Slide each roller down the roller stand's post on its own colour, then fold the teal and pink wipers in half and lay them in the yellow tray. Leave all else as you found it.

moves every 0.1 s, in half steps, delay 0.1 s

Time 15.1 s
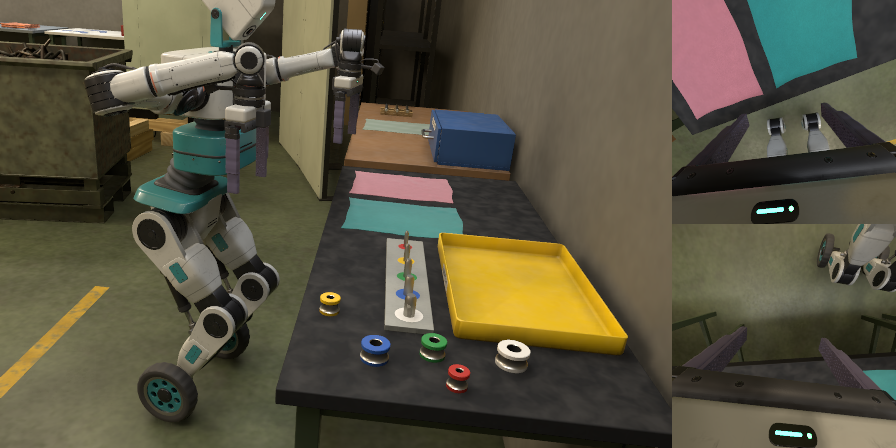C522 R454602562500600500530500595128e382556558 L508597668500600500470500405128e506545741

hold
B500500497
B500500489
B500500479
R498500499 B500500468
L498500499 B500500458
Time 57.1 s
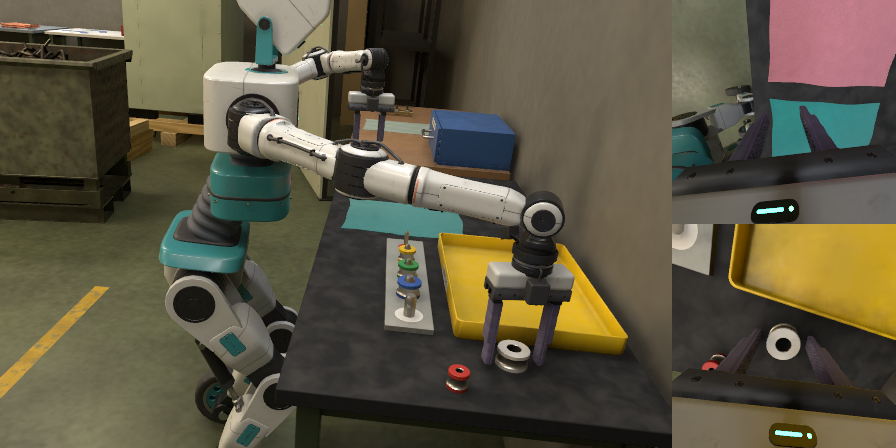C522 R581642464500600499600500508079e511570490 L525609672500600500600500508055e484554734

R500500500500500500460
hold
R500500500500500500460
R501500498498500499490
R500500500500500500490
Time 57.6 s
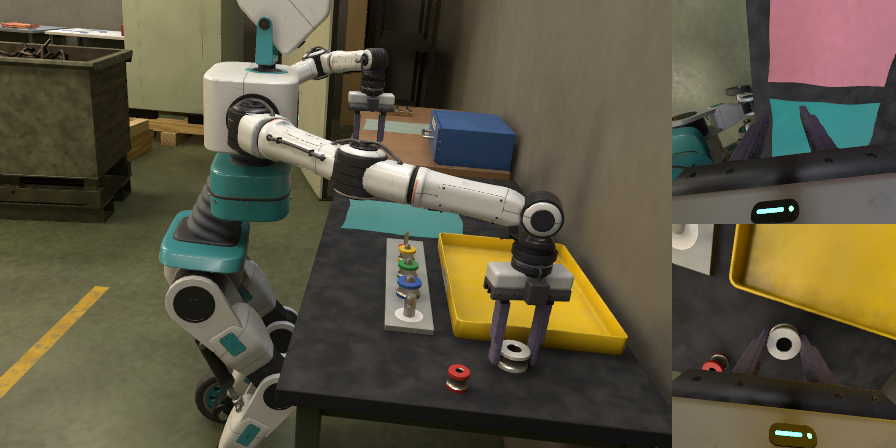C522 R581642464501600500600499508053e511570490 L525609672500600500600500508055e484554734

R500500500500500500490
hold
hold
hold
hold
R498470499
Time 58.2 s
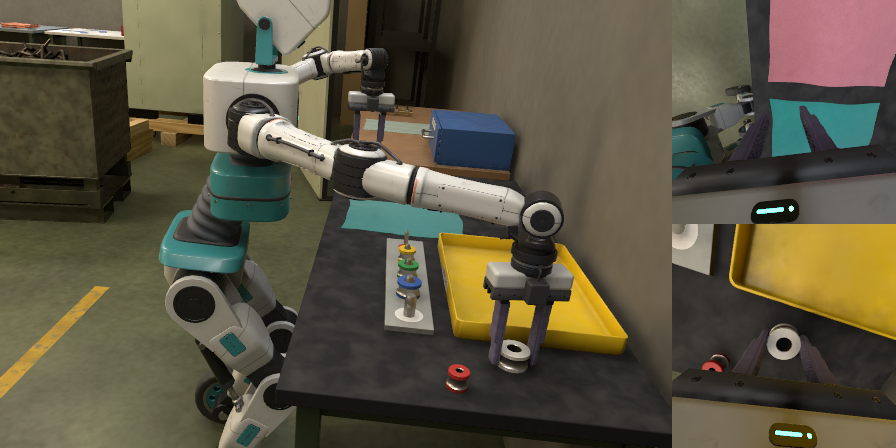C522 R581642464500600500600500508053e511570490 L525609672500600500600500508055e484554734

R497436500
R490408508500500500500
R480402518
R461426531e450466460
R443458543502500501500
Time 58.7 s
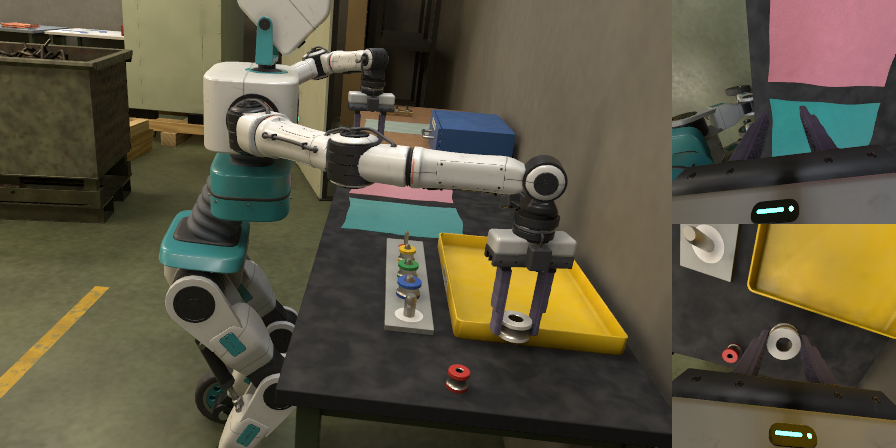C522 R578623466500600499600500508053e503561484 L525609672500600500600500508055e484553734

R428480554
R419490560
R412496565
R410498569
R414502567
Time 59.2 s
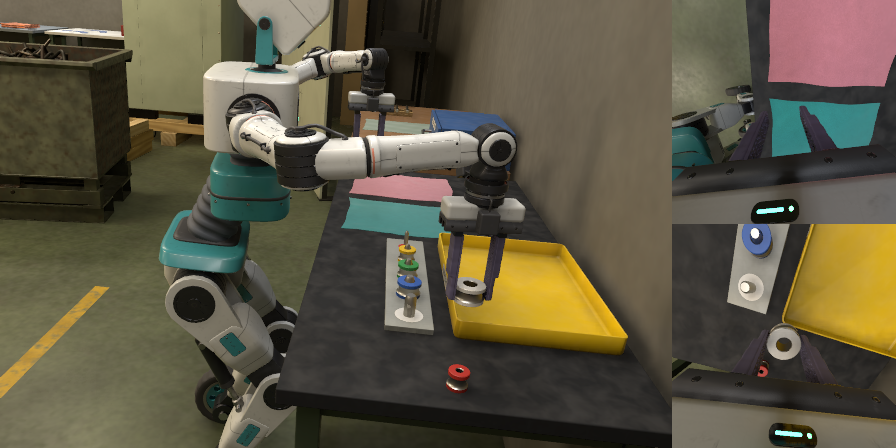C522 R557620481501600499600500508053e481564472 L525609672500600500600500508055e484553734

R419506563
R434516552
R458530532
R480530515
R494516505
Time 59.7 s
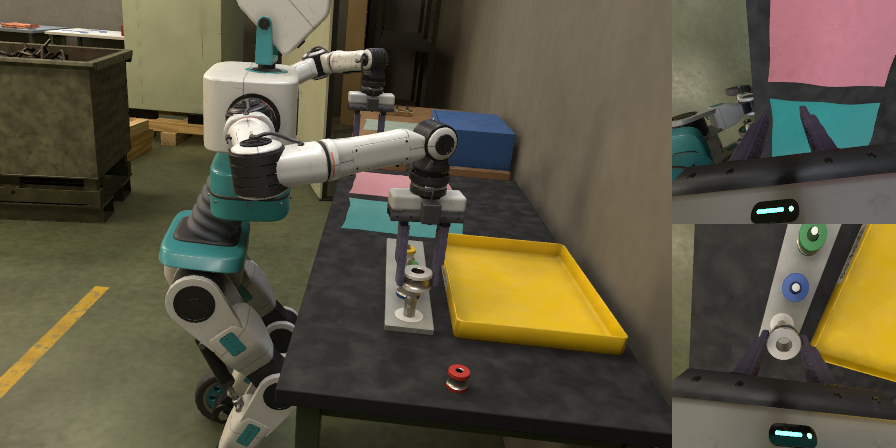C522 R540625494500600499600500508053e470566469 L525609672500600500600500508055e484553734

hold
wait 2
R502498501
R502500501
R502504501
R502508501
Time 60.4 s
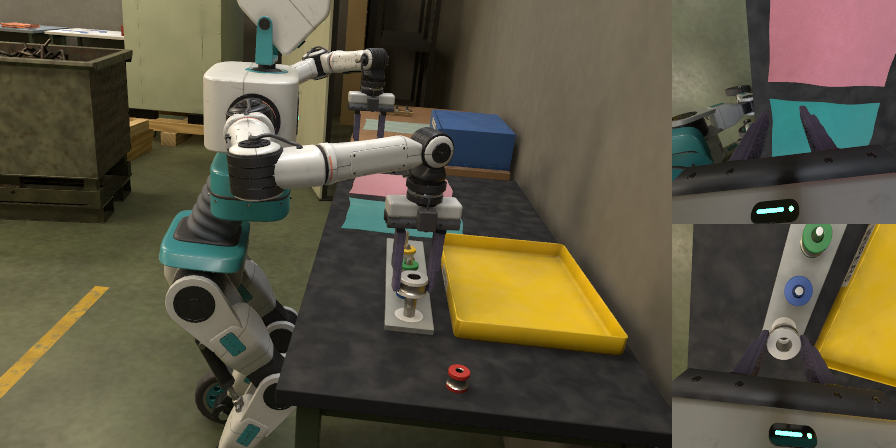C522 R540627494500600500600500508053e470566469 L525609672500600500600500508055e484553734

R500508500
R500508500
R499508502
R499508502
R500508500
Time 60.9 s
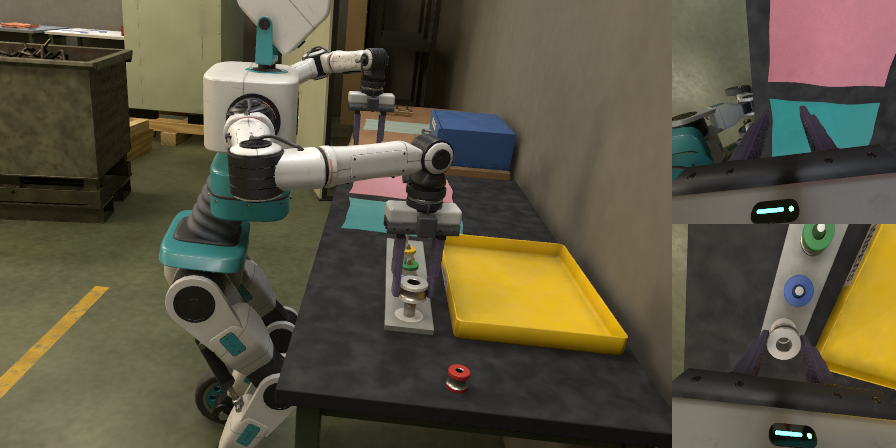C522 R540630494500600500600500508053e470567469 L525609672500600500600500508055e484553734

R500508500
R500508500
R500508500
R500508500
R500508500
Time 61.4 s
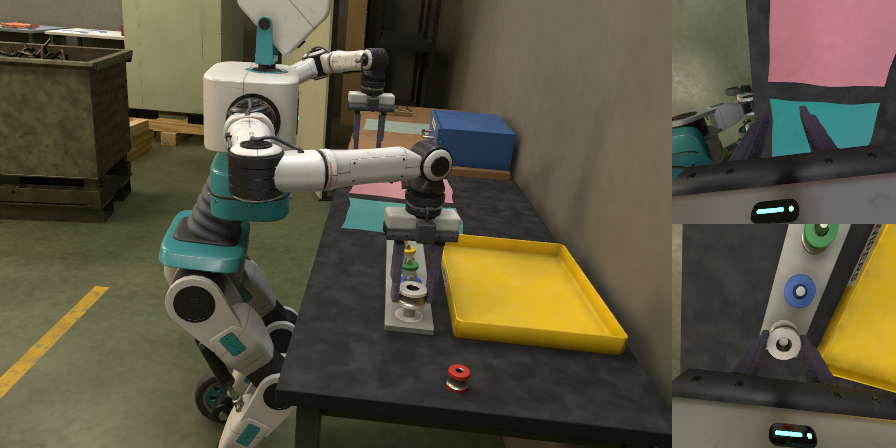C522 R540633494500600500600500508053e470567469 L525609672500600500600500508055e484553734

R500508500
R500508500
R500508500
R500510500
R500510500
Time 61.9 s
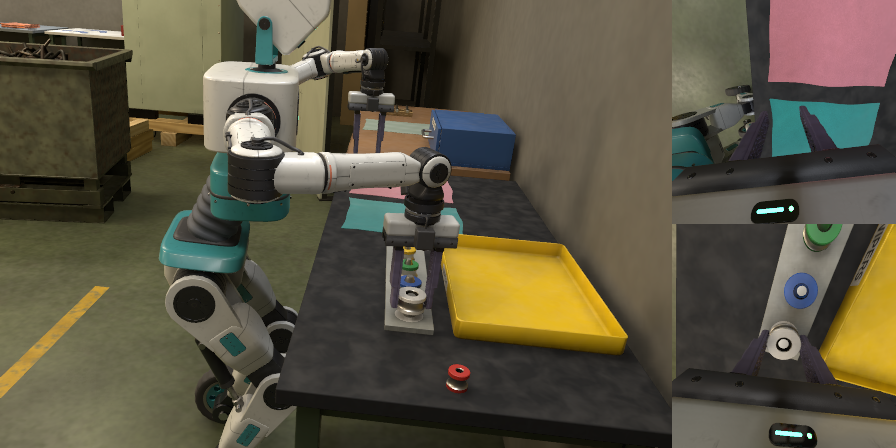C522 R540636494500600500600500508053e470567469 L525609672500600500600500508055e484553734

R500508500
R500508500
R500510500500500500515
hold
hold
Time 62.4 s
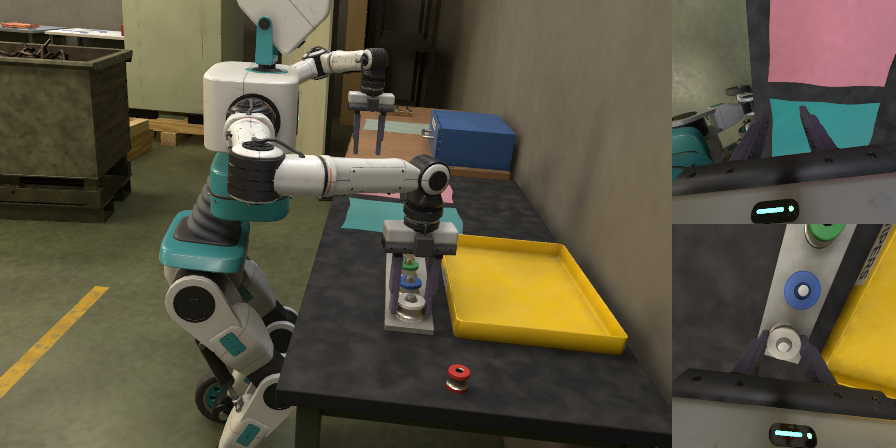C522 R540639494500600500600500508053e470567469 L525609672500600500600500508055e484553734

hold
hold
hold
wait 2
R500476500
R500448500
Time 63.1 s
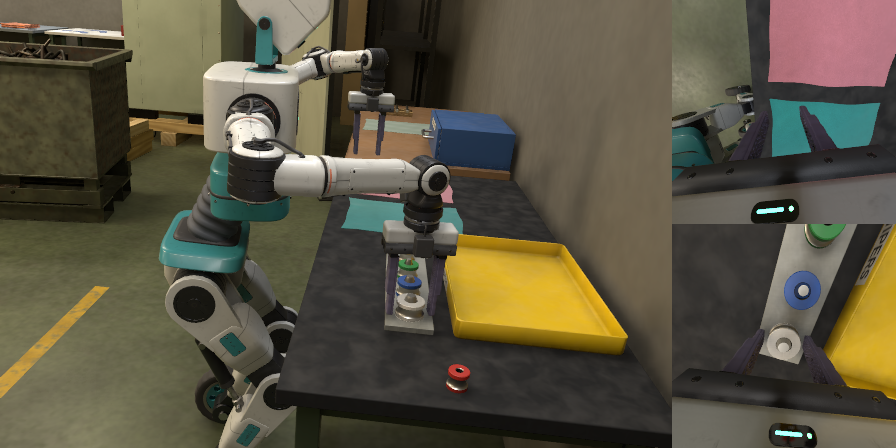C522 R540638494500600500600500508068e470567469 L525609672500600500600500508055e484553734

R502424494
R505416482
R514444449
R523480418500500500496
R527502402
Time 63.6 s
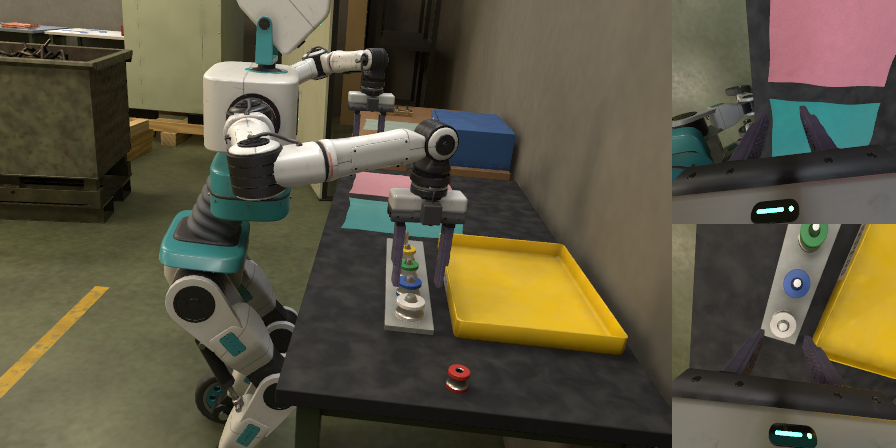C522 R543621487500600500600500508068e471566469 L525609672500600500600500508055e484553734

R527510399500500500494
R527512399
R528512398
R527512402e536490508 Le500502500
R526512411496500499497
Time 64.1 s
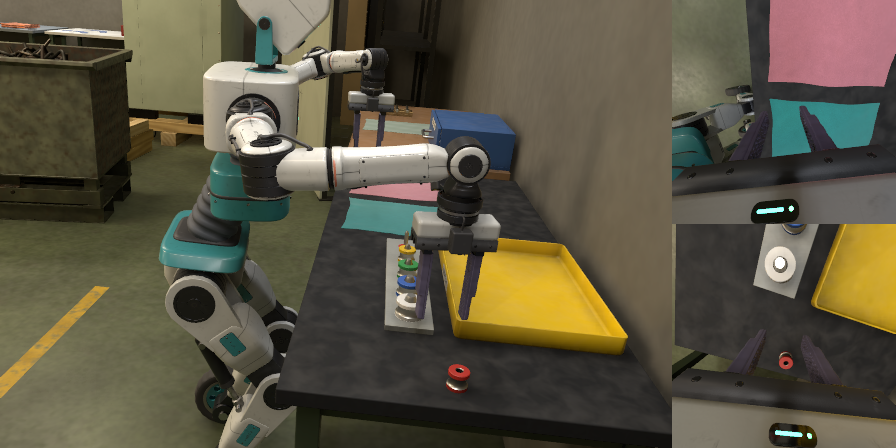C522 R550624460500600502600500508062e478565471 L525609672500600500600500508055e484554734

R522508427
R515508447
R508504471
R502502490
hold
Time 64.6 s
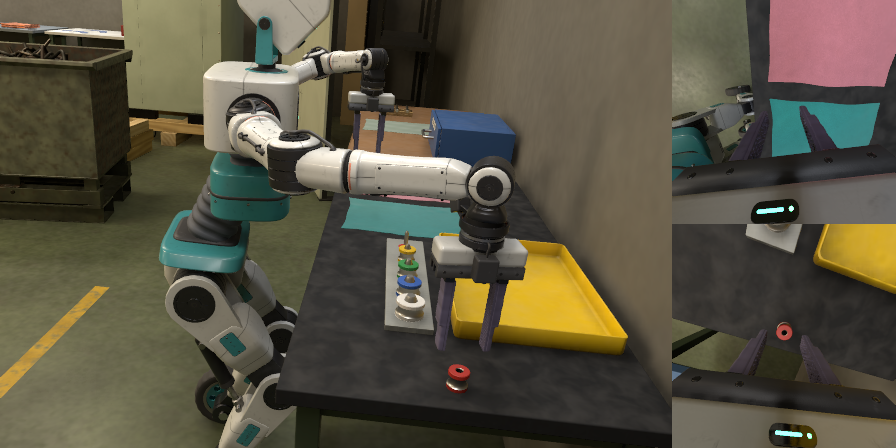C522 R554625446500600500600500508059e485564473 L525609672500600500600500508055e484554734

hold
R500526500
R501552498
R501562498
R502558501
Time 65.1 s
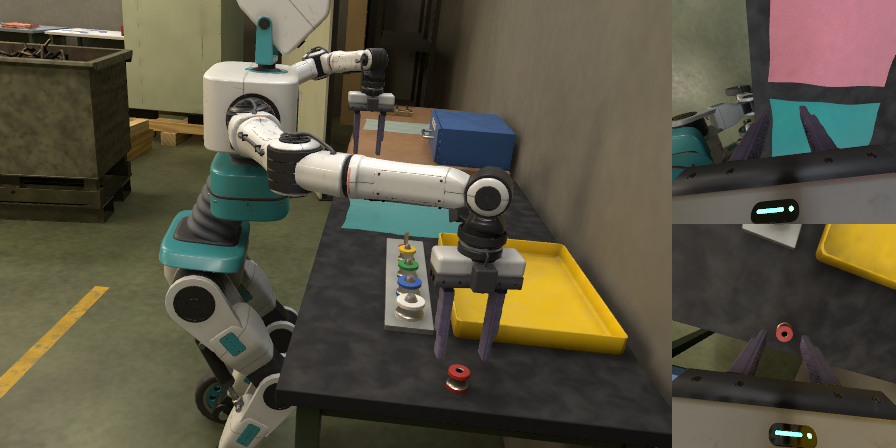C522 R554632445500600500600500507059e485566473 L525609672500600500600500508055e484554734

R500548500
R500536500
R500520500
hold
hold
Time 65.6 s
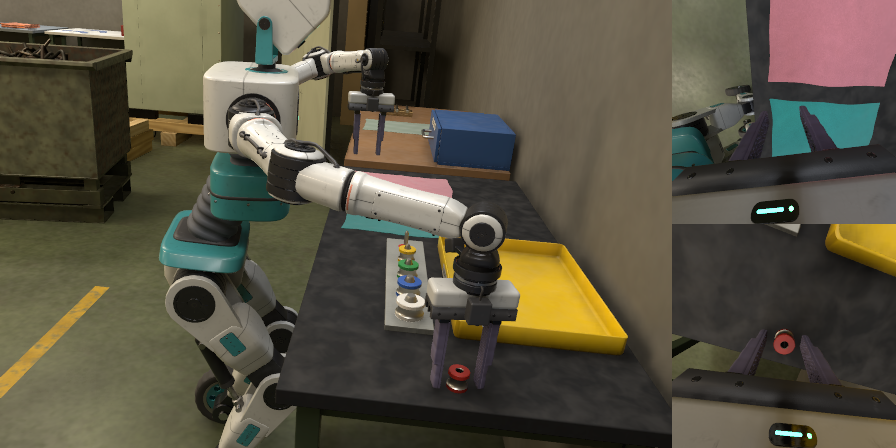C522 R554642445500600500600500508059e485568473 L525609672500600500600500508055e484554734

R500500500500500500460
R500500500500500500460
R500500500500500500460
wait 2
R500500500500500500460
hold
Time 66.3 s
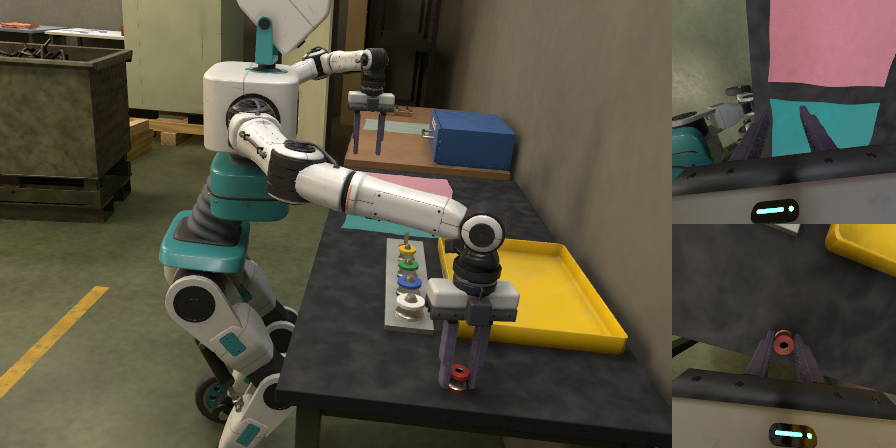C522 R554642445500600500600500508033e485568473 L525609672500600500600500508055e484554734

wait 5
R500468500501500498500
R499436502
R499412509
R500408524
R496426554
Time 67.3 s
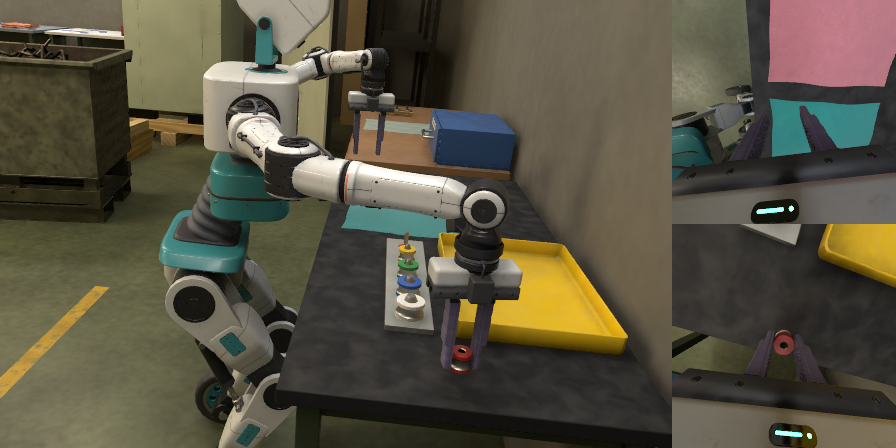C522 R554628447501600500600499507033e483565473 L525609672500600500600500508055e484554734

R495454584
R495478601
R494494606
R494500609
R493502610e502494504
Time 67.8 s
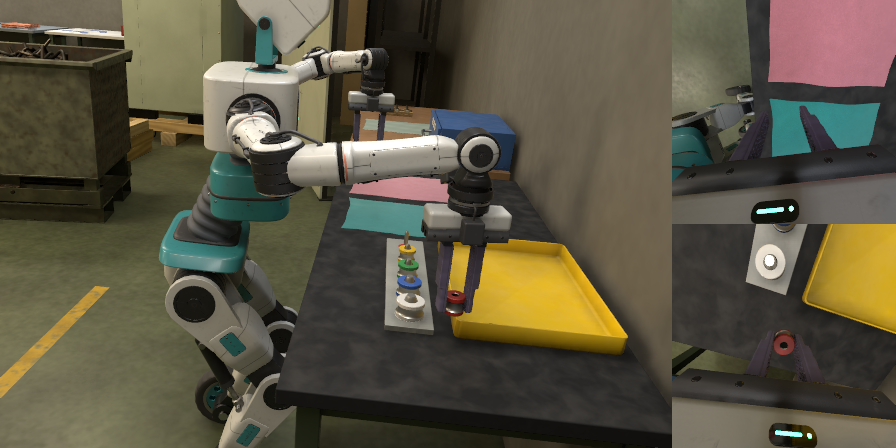C522 R553619471501600499600499507033e478565471 L525609672500600500600500508055e484554734

R493502610
R495500611
R494502609
R494500609
R494500609
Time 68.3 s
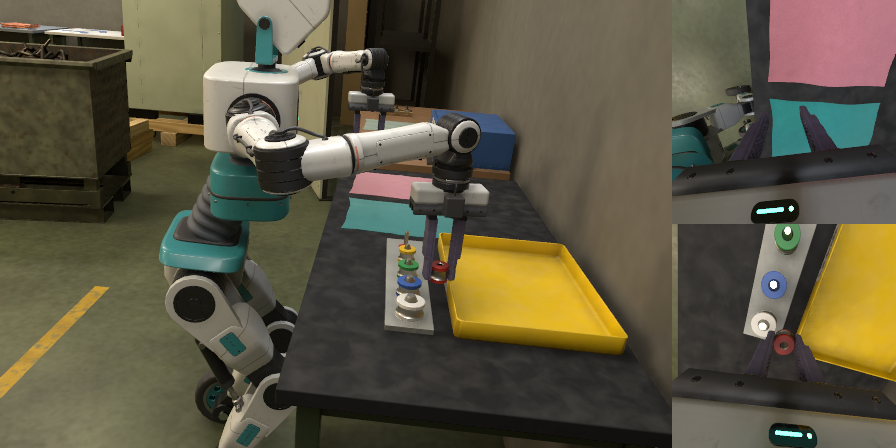C522 R551619497501600499600499507033e481564472 L525609672500600500600500508055e484554734

R495500611e543486518
R494500609
R494498606
R493500607
R494500609
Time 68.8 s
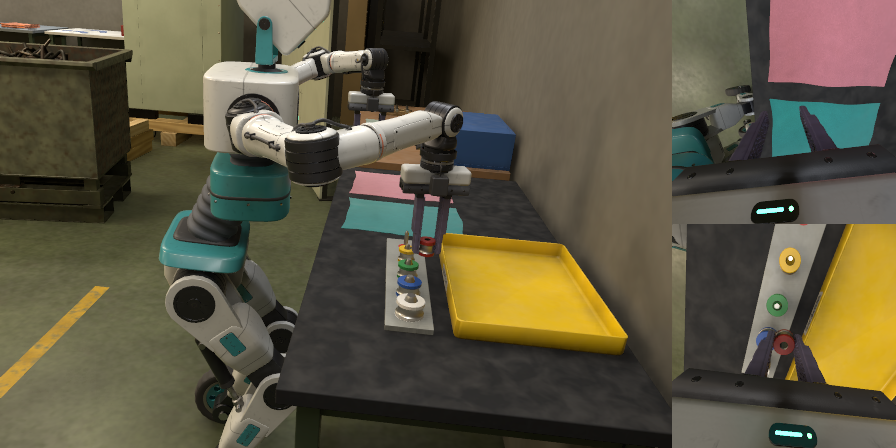C522 R550620526501600499600499507033e493561477 L525609672500600500600500508055e484554734

R494500609
R494500606e561484548
R494500606e561480555
R496500607
R495504601
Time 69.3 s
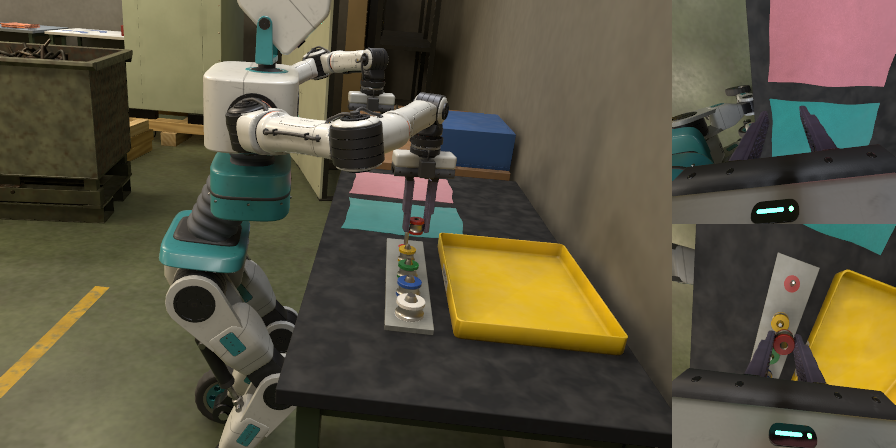C522 R548620558501600499600500507033e514556494 L525609672500600500600500508055e484554734

R494510591
R497524564
R499532533
R502522511
R500508503
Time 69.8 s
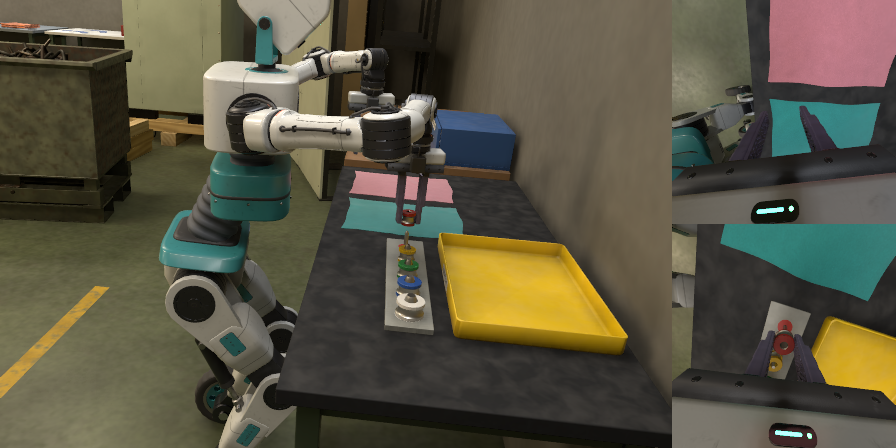C522 R547625576500600500600500507033e522558505 L525609672500600500600500508055e484554734

hold
hold
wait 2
R503502500
R503506500
R502510501
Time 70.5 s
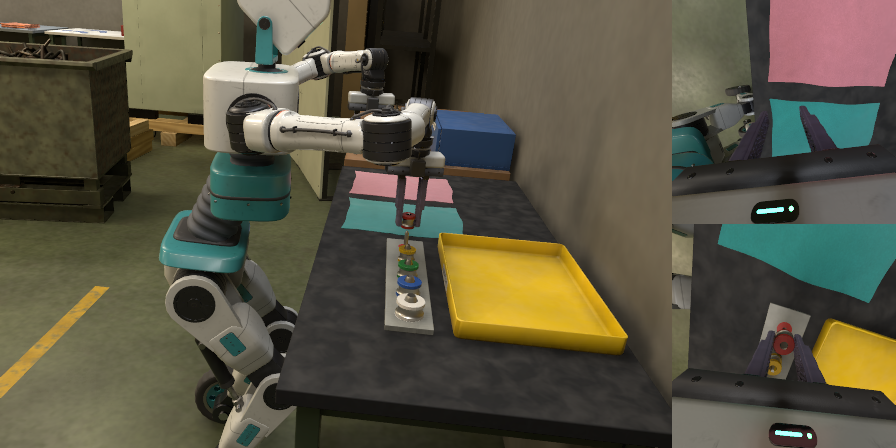C522 R547626576501600500600499507033e522559505 L525609672500600500600500508055e484554734

R499510502
R499510502
R500510500
R500512500
R500510500
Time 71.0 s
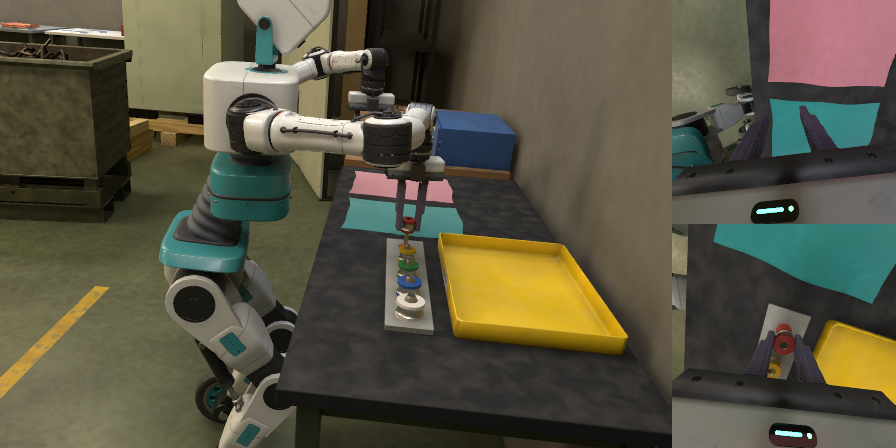C522 R547629576501600500600499508033e523560505 L525609672500600500600500508055e484554734

R500510500
R500510500
R498510499
R500510500
R500510500
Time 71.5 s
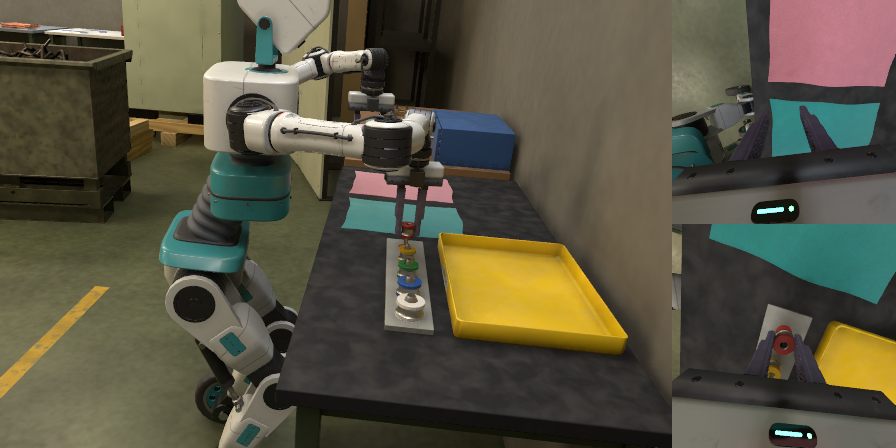C522 R547632576501600500600499508033e523561505 L525609672500600500600500508055e484554734

R500510500
R500510500
R500512500
R500512500
R500510500
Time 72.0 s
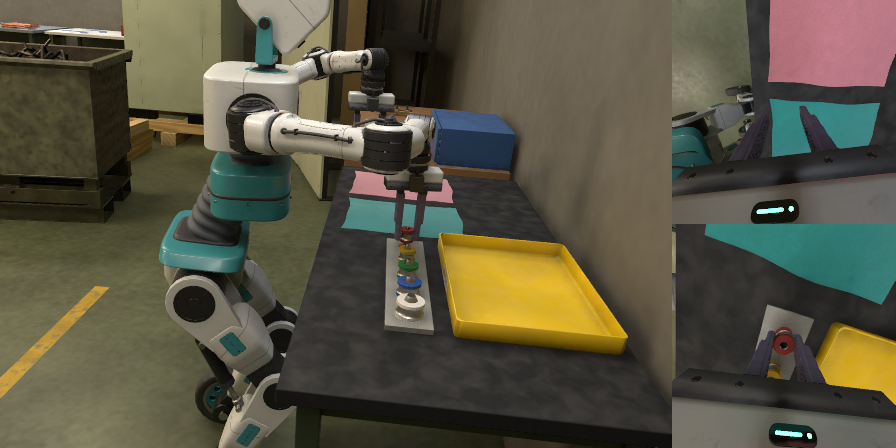C522 R547635576501600500600499508033e523563505 L525609672500600500600500508055e484554734

R500510500
R500510500
R500510500500500500514
R500506500
hold
